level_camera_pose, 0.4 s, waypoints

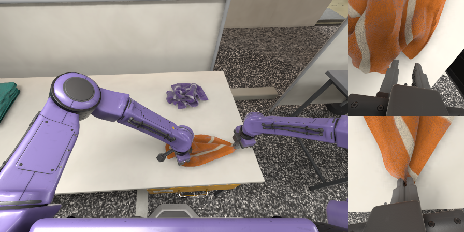R 318 710 323, 0 100 0, -20 0 98, 5. L 27 687 245, 0 100 0, 31 0 -95, 28. Base. Head 0 54. Camera 1522, 0 81 58, 100 0 0
R580678331500600500480500598005 L507672311500600500531500405028 B500500500 E500500

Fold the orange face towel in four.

R579678331500600500480500598006 L509670313500600500501500400034
